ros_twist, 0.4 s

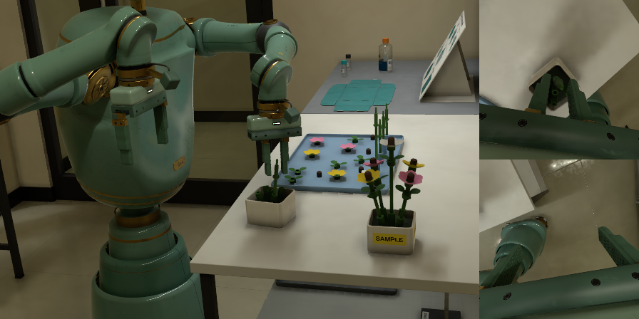R 361 -441 1083, 0 0 -100, 0 -100 0, 110. L 487 -137 941, 2 -9 -100, -80 -60 4, 26. Base. Camera 1047 -1427 1457, -42 84 -33, 90 42 -8

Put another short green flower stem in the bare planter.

right_twist: {linear: {x: 0.000, y: 0.000, z: 0.000}, angular: {x: 0.00, y: 0.00, z: 0.00}}
right_gripper: {position: 0.110}
left_twist: {linear: {x: 0.013, y: -0.013, z: 0.060}, angular: {x: 0.00, y: 0.00, z: 0.00}}
left_gripper: {position: 0.026}
cmd_vel: {linear: {x: 0.000, y: 0.000}, angular: {z: 0.000}}
